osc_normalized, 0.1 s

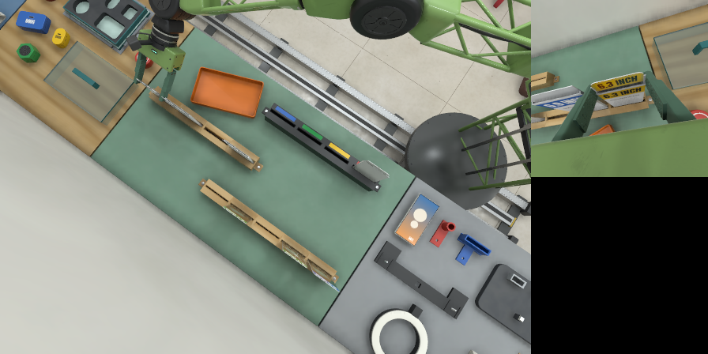R 1255 -177 932, 50 58 -65, 76 -65 0, 77. Base. Camera 970 200 1722, -1 -13 -99, -100 9 0

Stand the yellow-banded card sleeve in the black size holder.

[0.001, 0.007, 0.056, 0.000, 0.000, 0.000, -0.36, 0.000, 0.000, 0.000]
